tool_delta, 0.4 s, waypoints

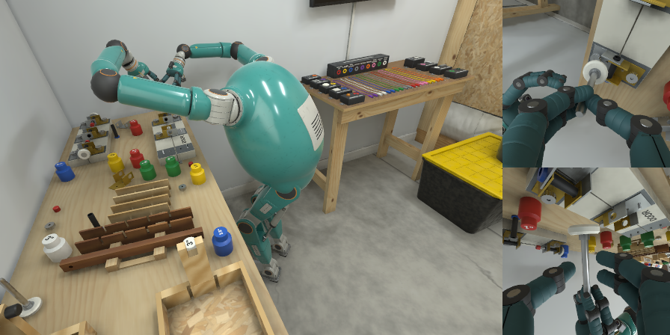R -441 392 1257, -33 57 -75, 92 1 -40, 22, tips 0 -20 146, 12 19 147, -12 19 147. L -471 360 1186, 22 82 53, -74 49 -46, 0, tips 0 7 144, 12 -1 143, -12 -11 148. Base. Camera 1443, -4 57 82, 100 7 0

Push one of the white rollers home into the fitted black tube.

R505499524501473501501t500500499i500500501m500500500 L500500500501500500500t500488494i500503499m500519491 B500500500
